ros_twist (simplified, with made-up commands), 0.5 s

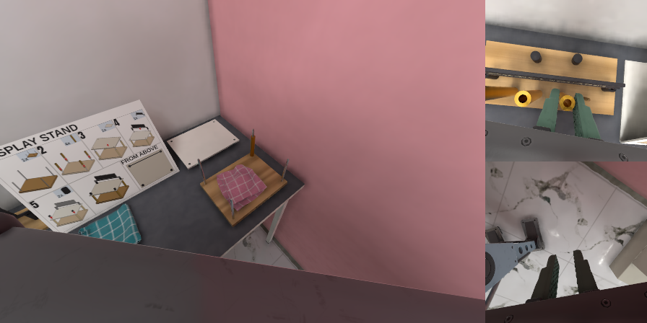R 65 -316 502, 0 -1 -100, -1 -100 1, 22. L 190 783 905, 32 28 -90, 67 -75 0, 20. Base. Head 8 50. Camera 144 11 1390, 64 9 -77, 14 -99 0

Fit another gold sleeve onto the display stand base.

right_twist: {linear: {x: 0.000, y: 0.000, z: 0.000}, angular: {x: 0.00, y: 0.00, z: 0.00}}
right_gripper: {position: 0.022}
left_twist: {linear: {x: 0.003, y: -0.004, z: 0.062}, angular: {x: 0.00, y: 0.00, z: 0.00}}
left_gripper: {position: 0.000}
cmd_vel: {linear: {x: 0.000, y: 0.000}, angular: {z: 0.000}}
head: {pan: 0.00, tilt: 0.00}
